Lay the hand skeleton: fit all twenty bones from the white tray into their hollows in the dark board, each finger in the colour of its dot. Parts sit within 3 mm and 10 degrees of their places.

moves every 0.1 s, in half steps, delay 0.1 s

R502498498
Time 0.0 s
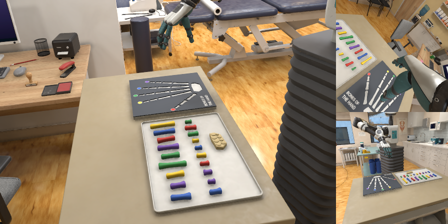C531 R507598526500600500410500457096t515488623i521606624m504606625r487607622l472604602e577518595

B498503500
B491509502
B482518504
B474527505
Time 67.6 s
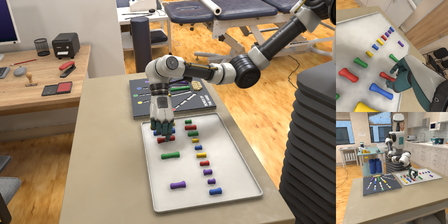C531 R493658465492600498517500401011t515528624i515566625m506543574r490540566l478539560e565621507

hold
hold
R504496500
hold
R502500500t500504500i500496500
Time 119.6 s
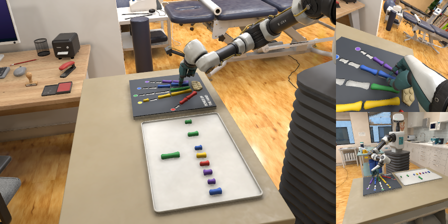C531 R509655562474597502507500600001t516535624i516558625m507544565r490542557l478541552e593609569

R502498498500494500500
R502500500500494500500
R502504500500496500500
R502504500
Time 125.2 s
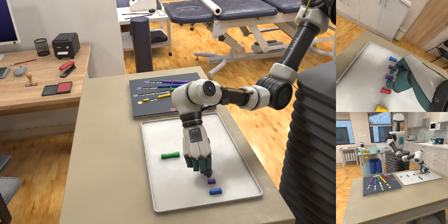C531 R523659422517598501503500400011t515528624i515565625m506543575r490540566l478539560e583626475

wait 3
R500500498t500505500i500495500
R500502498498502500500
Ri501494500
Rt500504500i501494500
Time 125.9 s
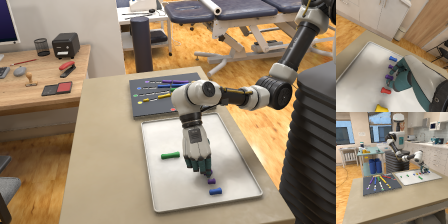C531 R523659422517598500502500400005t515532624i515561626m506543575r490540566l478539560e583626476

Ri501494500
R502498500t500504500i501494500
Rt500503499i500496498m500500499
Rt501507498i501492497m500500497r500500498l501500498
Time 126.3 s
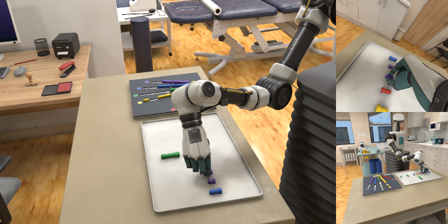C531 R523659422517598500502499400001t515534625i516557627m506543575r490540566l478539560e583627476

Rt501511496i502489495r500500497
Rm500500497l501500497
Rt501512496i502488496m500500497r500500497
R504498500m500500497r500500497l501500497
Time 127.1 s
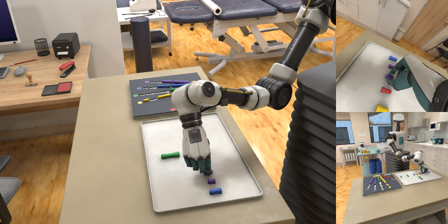C531 R523660422517598500502499400000t515535624i516556626m507544567r491540559l480539554e583627476

Rm500500497r499501498l500501498
R502494500
R502484500
R500470506500504500500m500501498r500501499l500501499
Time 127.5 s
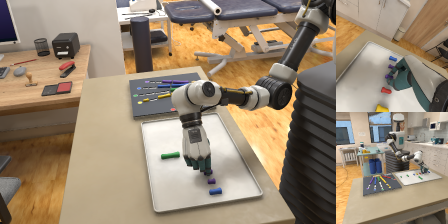C531 R523659422518598500502499400000t515535624i516556626m507544564r490541557l479540552e583627476

R498456516500510502500
R493452538500524502500
R487458564500540500500r500502499l500501499
R482468588500556498500
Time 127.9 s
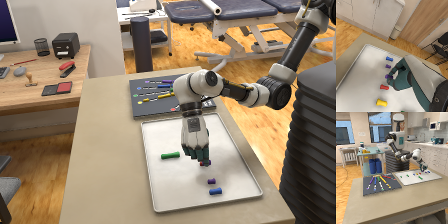C531 R522652427517599498491499400000t515535624i516556626m507545563r490541556l479541551e583628478

R478482602500566498500
R476492608500570500500
R474496612502572500500
R476496612502572500500
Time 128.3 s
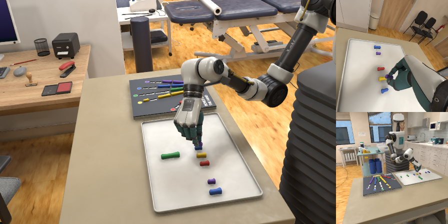C531 R517649446515598491450499413000t515535624i516556626m507545563r490543556l478542551e586635495

R476496612500572500500
R476498612500572500500
R476498610500572500500
R476498610502572500500
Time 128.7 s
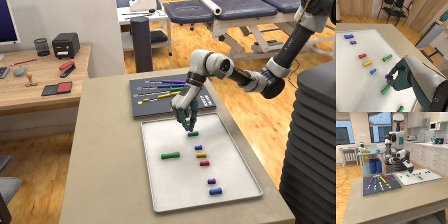C531 R512649468509598485416500446000t515535624i516556626m507545563r490543556l478542551e591638516

R476496610502572500500
R474496608500572502500
R476498608500572502500
R476498610500572500500
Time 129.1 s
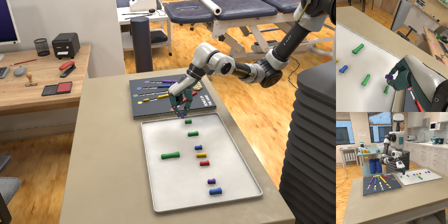C531 R506649489501598482400500491000t515535624i516556626m507545563r490543556l478542551e594635534

R476496612502574500500
R474496610502574500500
R474498608502574500500
R474498608500572500500
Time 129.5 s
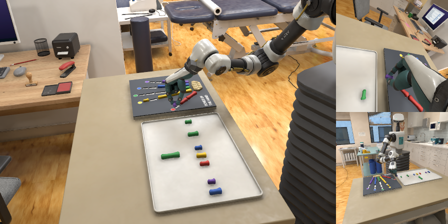C531 R501649511493598484408500539000t515535624i516556626m507545563r490543556l478542551e594629546

R474498610500574500500t503512497
R476498610502574500500
R474496610502574500500
R474496608502572500500
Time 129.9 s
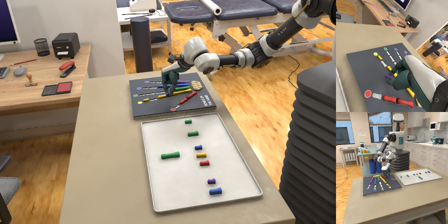C531 R495649532486598489437500577000t516535625i516556626m507545563r490543556l478542551e590624552

R474496608500572500500
R474498608500574500500
R474496610502574500500
R474498604502572500500
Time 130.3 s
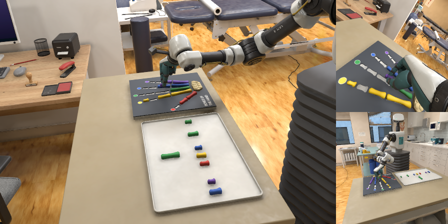C531 R490649554483598496479500598000t516535625i516556626m507545563r490543556l478542551e582619551

R478502596502566500500
R481510578500554500500t501512496
R487516558500540500500
R495520534500524500500
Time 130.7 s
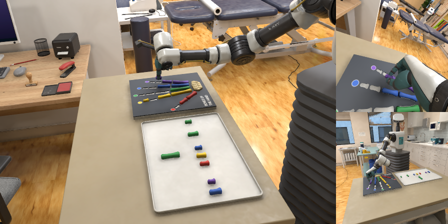C531 R485651572483599504520500598000t516535625i516556626m507545563r490543556l478542551e570614544

R500522514502512500500
R502516502
hold
hold
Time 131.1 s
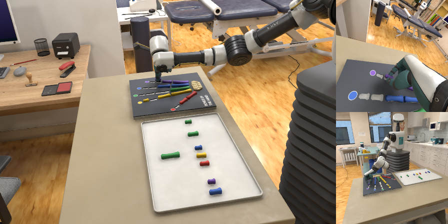C531 R484655575484599506528499596000t516535624i516556626m507545563r490543556l478542551e566613539

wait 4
R504494498
hold
hold
hold
R504500498500494500500
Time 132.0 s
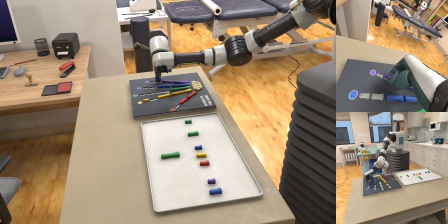C531 R484655575484598506528499596000t516535624i516556626m507545563r490543556l478542551e566613539

R506504496500490500500
R506506498500490500500
R504504500
Rt500512496
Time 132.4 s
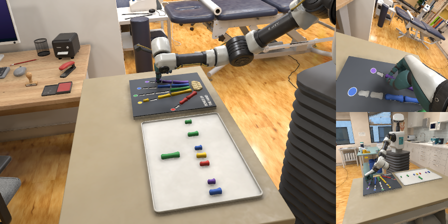C531 R484656575483598505523499597000t516535624i516556626m507545563r490543556l478542551e568614540

hold
hold
Rt500509497i501491497
Rt500503499i500497499
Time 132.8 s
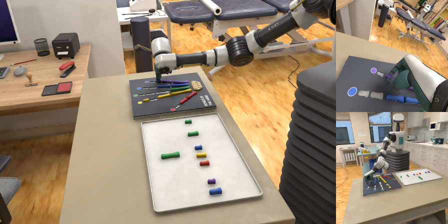C531 R484657575483599505523499597000t515535624i516556626m507545563r490543556l478542551e568614540

Rt500499500i500501500
Rt501497500i500503500
Rt501495500i500505500
Rt500492500i499510499m500499505r500498504l500498504
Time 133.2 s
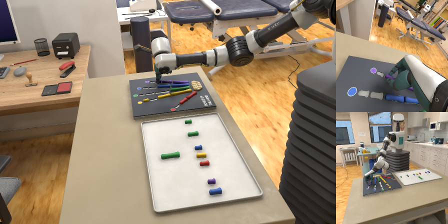C531 R484657575483599505523499597004t515533624i516558626m507545563r490543556l478542551e568614540

Ri499507500m500499504r500499504l500499503
Rm500499508r500498507l501498506
Rl500499503
R502488498i500499500m500501504r499500503l500500503
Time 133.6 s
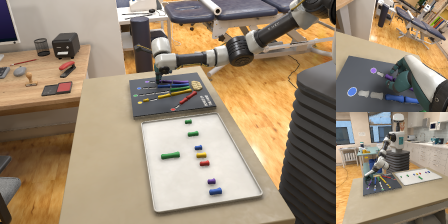C531 R484657575483599505523499597013t515526624i515566626m507543570r490541562l479540556e568614540

R502474498m500500502r500500502l500500502
R502450498t500502500m499500502r500500502l501499502
R504430500l501500501
R504418500m500500502r500500501l500500501
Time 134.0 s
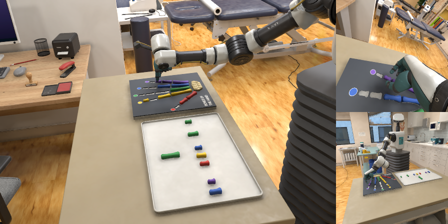C531 R484651575483599505523499597013t515527624i515565626m506543573r490540565l479539559e568613541

R504418500r500500501l500500501
R502418498
R502422498
R504446498
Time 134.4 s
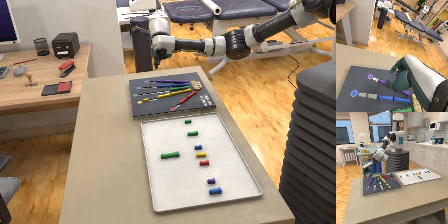C531 R484636575483598505523499597011t515528624i515565626m507543574r490540566l479539559e566609545

R504474500
hold
hold
hold
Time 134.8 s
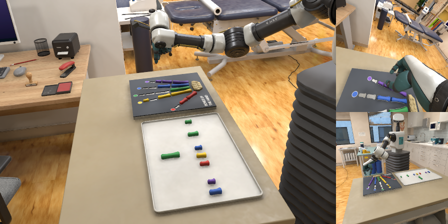C531 R484632575483599505523499597011t515528624i515565626m507543574r490541566l479539560e565607546

B499499501
B495494505
B490488510
B484481516
B479476520
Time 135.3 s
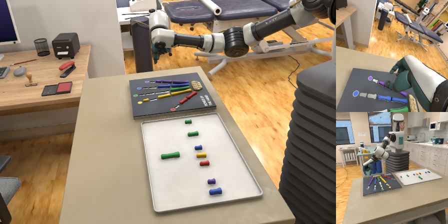C531 R483631574483598505521499598011t515528624i515565626m507543574r490541566l479539560e565607547

B476472524
B474469527
B473468527
B473468527
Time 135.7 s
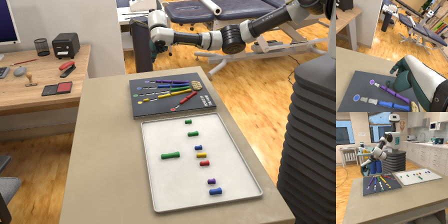C531 R480632579483599503515499599011t515528624i515565626m507543574r490541566l479539560e563607556

B475471525
B477474523
B481478519
B486483514
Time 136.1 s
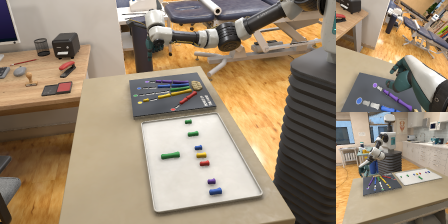C531 R476632581483599502508499600011t515528624i515565626m507543574r490541566l479539560e560607565

B491490509
hold
hold
hold
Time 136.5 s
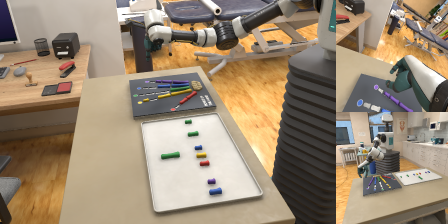C531 R474632583483599501505499600011t515528624i515565626m507543574r490541566l479539560e558607568

hold
hold
hold
hold
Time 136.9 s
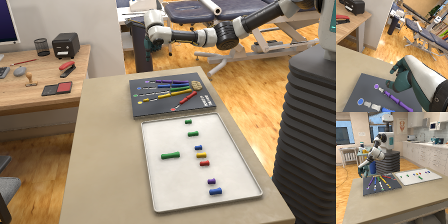C531 R474632582483599502505499600011t515528624i515565626m507543574r490541566l479539560e558607568

hold
hold
R504504499e498506500
R504520501e498520502
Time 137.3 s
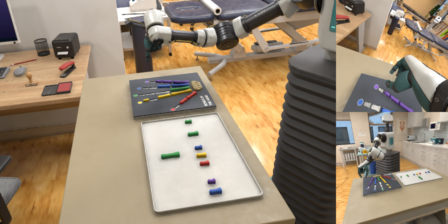C531 R474632582483599502505499600011t515528624i515565626m507543574r490541566l479539560e558607568

R502538500e497538504
R502552500e497550506
R502554498500500500500e497552508
R504550499e498550510
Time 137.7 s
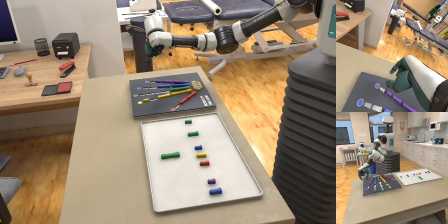C531 R474639582483599502505499600011t515528624i515565626m507543574r490541566l479539560e558613569

R504540499e496546510
R504532501e496542513
R502516500e494530513
R502502500
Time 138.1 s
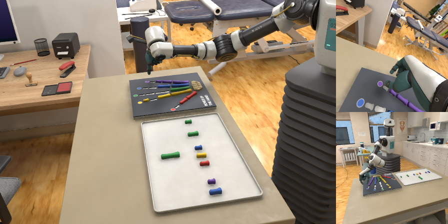C531 R474648582483599502505499600011t515528624i515565626m507543574r490541566l479539560e558622571

hold
hold
hold
hold
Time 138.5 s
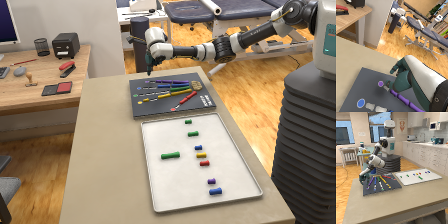C531 R474649582483599502505499600011t515528624i515565626m507543574r490541566l479539560e558624572

R509498483500488500500
R514498466500476500500
R519496446500462498500
R524496431500452498500
